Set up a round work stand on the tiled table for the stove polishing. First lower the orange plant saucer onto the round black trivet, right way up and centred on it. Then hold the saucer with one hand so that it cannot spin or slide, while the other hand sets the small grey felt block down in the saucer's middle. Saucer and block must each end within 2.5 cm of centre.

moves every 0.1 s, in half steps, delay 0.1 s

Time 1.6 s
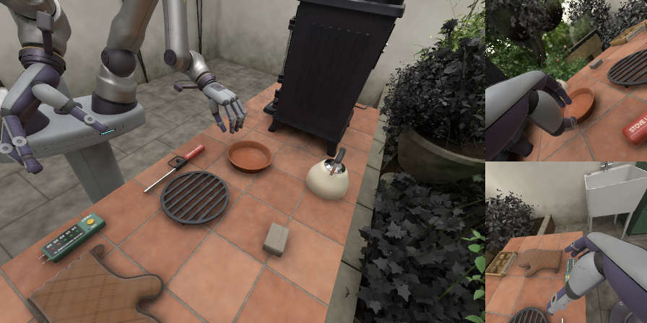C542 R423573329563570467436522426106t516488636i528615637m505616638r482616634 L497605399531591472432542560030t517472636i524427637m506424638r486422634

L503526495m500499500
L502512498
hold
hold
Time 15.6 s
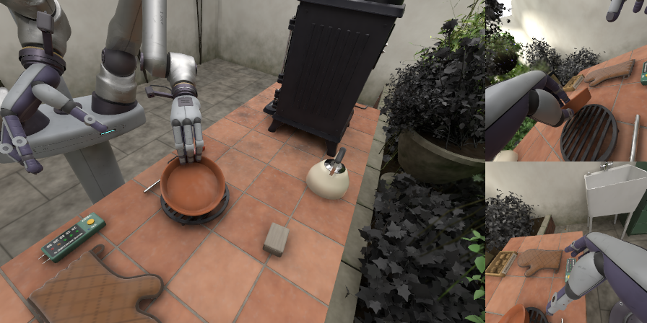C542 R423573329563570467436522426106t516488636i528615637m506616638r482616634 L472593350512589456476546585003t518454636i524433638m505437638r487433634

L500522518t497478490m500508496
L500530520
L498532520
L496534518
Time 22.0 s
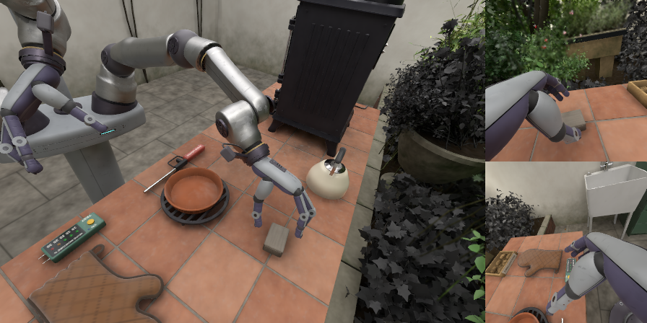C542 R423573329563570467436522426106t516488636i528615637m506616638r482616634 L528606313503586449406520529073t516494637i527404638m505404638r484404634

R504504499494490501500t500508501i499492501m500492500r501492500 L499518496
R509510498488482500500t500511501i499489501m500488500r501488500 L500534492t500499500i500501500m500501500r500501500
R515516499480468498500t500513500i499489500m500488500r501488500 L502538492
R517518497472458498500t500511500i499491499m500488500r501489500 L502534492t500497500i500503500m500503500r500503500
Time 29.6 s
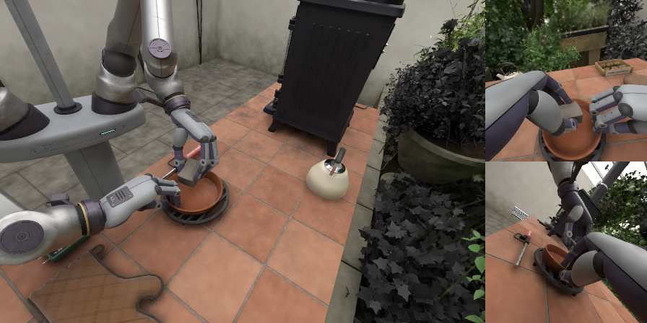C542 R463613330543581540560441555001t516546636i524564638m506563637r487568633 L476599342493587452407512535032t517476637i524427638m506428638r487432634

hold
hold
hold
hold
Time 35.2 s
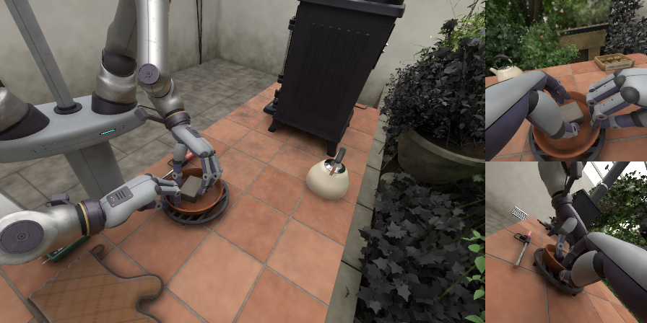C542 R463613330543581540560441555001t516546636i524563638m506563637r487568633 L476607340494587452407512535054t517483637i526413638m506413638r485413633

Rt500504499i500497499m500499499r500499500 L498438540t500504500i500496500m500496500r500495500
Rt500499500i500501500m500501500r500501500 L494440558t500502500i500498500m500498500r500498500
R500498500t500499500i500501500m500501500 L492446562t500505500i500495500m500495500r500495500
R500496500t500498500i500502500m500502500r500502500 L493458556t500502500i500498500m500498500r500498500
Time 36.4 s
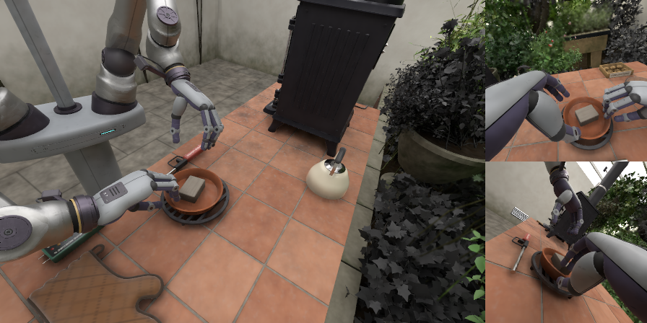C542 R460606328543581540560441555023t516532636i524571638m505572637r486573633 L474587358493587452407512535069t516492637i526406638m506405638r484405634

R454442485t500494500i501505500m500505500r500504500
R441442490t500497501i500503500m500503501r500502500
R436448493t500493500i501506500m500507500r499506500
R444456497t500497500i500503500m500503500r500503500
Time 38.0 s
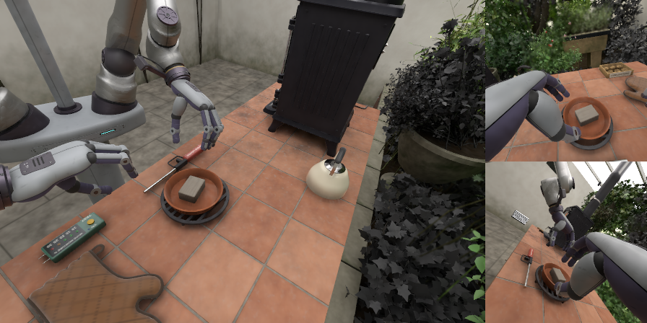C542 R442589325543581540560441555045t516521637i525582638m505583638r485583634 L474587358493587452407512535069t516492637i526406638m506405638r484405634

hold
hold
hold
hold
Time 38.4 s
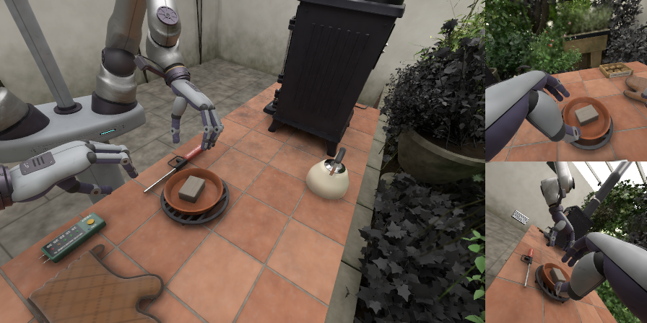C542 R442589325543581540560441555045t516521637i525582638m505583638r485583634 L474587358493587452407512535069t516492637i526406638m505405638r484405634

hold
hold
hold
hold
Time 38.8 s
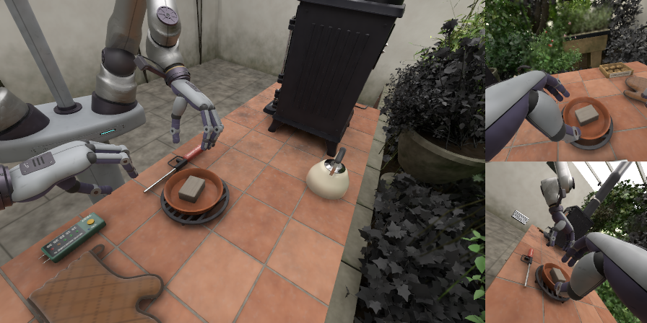C542 R442589325543581540560441555045t516521637i525582638m505583638r485583634 L474587358493587452407512535069t516492637i526406638m506405638r484405634

done
